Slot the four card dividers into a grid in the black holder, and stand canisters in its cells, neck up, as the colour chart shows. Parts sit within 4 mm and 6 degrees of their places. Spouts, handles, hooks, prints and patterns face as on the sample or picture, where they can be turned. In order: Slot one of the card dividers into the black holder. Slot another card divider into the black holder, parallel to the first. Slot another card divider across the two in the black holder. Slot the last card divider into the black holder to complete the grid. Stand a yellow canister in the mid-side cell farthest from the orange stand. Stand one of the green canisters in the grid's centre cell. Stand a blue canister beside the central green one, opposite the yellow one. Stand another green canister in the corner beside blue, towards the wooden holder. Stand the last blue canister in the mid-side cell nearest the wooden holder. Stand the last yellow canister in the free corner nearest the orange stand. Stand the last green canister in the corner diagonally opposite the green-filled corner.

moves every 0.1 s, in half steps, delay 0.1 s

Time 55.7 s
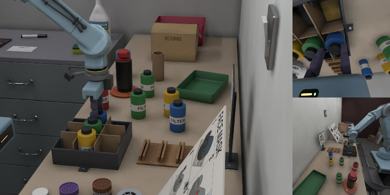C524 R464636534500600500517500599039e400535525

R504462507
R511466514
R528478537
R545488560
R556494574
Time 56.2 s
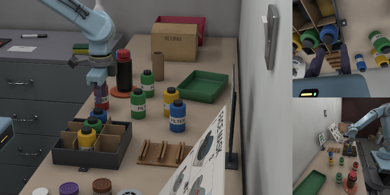C524 R470628542500600500517500599039e401535528

R559496578
R560500582
R560502582
R559502580
R556506574
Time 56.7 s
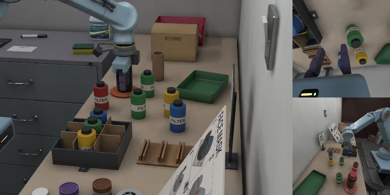C524 R486627564500600500517500599039e414546539

R542514557
R523518532
R509512513
hold
hold
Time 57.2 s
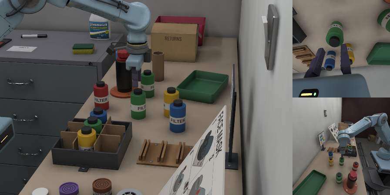C524 R492630572500600500517500599039e420552544

hold
hold
R502514500
R504530497
R501536496
R499530494
